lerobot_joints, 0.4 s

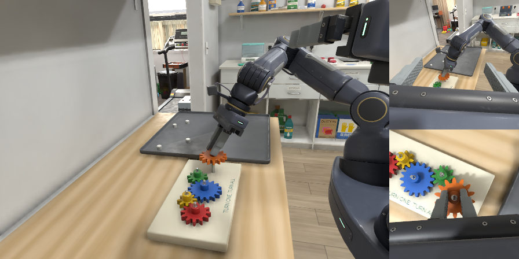R joints 24 53 71 108 92 -62 51, 507 -25 101, 46 25 -85, 47 -88 0, 21. L joints 22 -20 -16 109 58 101 65, 289 242 392, 38 -92 -13, -92 -35 -20, 110. Torso joints 502. Camera 389 637 424, 23 -90 -36, -97 -23 -4
{"right_j1.pos": 24.0, "right_j2.pos": 52.9, "right_j3.pos": 71.4, "right_j4.pos": 108.0, "right_j5.pos": 92.2, "right_j6.pos": -62.0, "right_j7.pos": 51.1, "right_grip.pos": 19, "left_j1.pos": 22.0, "left_j2.pos": -19.8, "left_j3.pos": -15.7, "left_j4.pos": 109.0, "left_j5.pos": 58.1, "left_j6.pos": 100.8, "left_j7.pos": 64.6, "left_grip.pos": 100, "t1.pos": 501.6}

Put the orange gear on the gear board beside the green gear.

{"right_j1.pos": 23.8, "right_j2.pos": 53.6, "right_j3.pos": 69.9, "right_j4.pos": 108.7, "right_j5.pos": 90.4, "right_j6.pos": -61.3, "right_j7.pos": 53.0, "right_grip.pos": 0, "left_j1.pos": 22.0, "left_j2.pos": -19.7, "left_j3.pos": -15.7, "left_j4.pos": 109.0, "left_j5.pos": 58.2, "left_j6.pos": 100.8, "left_j7.pos": 64.6, "left_grip.pos": 100, "t1.pos": 501.6}
